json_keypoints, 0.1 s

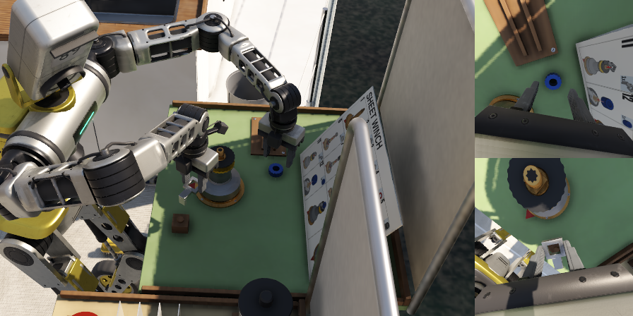R 354 19 125, 0 0 -100, 94 -35 0, 37. L 526 214 62, 0 0 -100, 95 -31 0, 58. Base. Camera 637 -815 1184, -14 66 -74, 97 25 3
{"right": {"points": [354.2, 18.8, 245.0, 327.1, 28.9, 125.1, 380.8, 9.1, 124.9]}, "left": {"points": [525.4, 213.7, 181.6, 562.6, 201.3, 61.7, 488.7, 225.8, 61.5]}, "base": [0.0, 0.0, 0.000]}

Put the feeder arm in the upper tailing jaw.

{"right": {"points": [359.0, 31.2, 260.8, 338.6, 43.1, 140.8, 379.9, 20.3, 140.8]}, "left": {"points": [525.3, 213.7, 181.8, 562.6, 201.3, 61.9, 488.7, 225.8, 61.7]}, "base": [-0.2, 0.0, 0.000]}
